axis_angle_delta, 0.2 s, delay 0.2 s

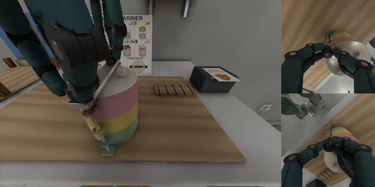R 279 69 184, 0 0 -100, 62 78 0, 16, tips 0 -17 145, 12 15 145, -12 18 146. L 426 61 184, 0 0 -100, -84 -54 0, 16, tips 0 17 145, 12 -15 146, -12 -17 147. Base. Head 0 37. Camera 195 0 235, 80 0 -60, 0 -100 0

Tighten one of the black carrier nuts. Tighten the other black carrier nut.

right position: 0.1 -0.1 0.0; rotation: 0.00 0.00 1.00 19.3; gripper: 2.0; thumb: 0.0 -0.2 0.0; index: 0.0 0.3 0.0; middle: 0.0 0.2 0.0
left position: 0.1 0.0 0.0; rotation: 0.00 0.00 1.00 19.0; gripper: 2.2; thumb: 0.0 0.3 0.0; index: 0.0 -0.3 0.0; middle: 0.0 -0.3 0.0
base: 0.0 0.0 0.0
